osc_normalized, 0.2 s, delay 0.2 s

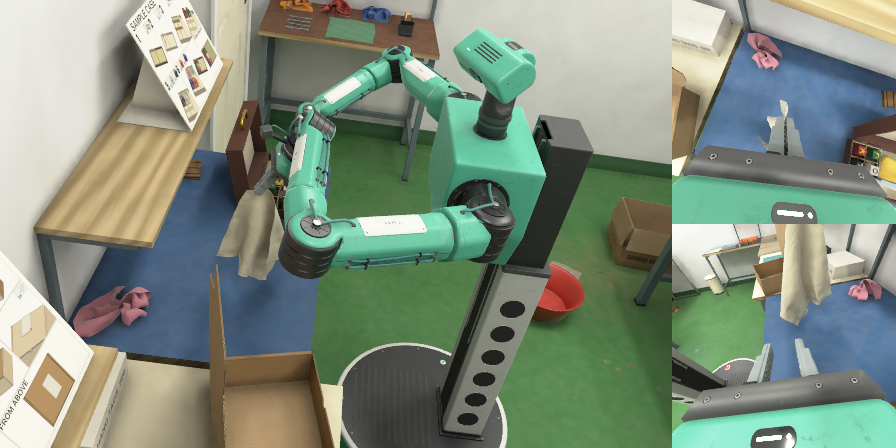R 496 -180 983, 0 90 -43, 100 1 1, 33. L 570 74 1106, 55 7 -83, 14 -99 1, 2. Base. Camera 417 1350 2007, -3 -79 -61, -99 -6 13

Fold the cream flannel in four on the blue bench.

[0.000, 0.000, 0.000, 0.000, 0.000, 0.000, 0.40, -0.030, -0.002, 0.068, 0.001, 0.003, 0.014, 0.94, 0.000, 0.000, 0.000]
